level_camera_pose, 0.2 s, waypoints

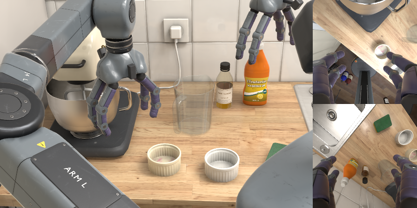R 280 517 1160, 0 100 0, -77 0 -64, 151, tips 22 -87 176, 22 87 176, -22 87 176, -22 -87 176. L -101 583 930, -1 100 -1, 82 1 57, 113, tips 22 67 176, 22 -65 176, -22 -65 176, -22 65 176. Camera 774, -2 51 86, 100 5 0
R570629540500600500423500436151t500500500i500500500m500500500r500500500 L475646483499600499582501557113t500500500i500500500m500500500r500500500

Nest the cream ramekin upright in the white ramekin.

L484652487500600500584500554106t500499500i500501500m500501500r500499500
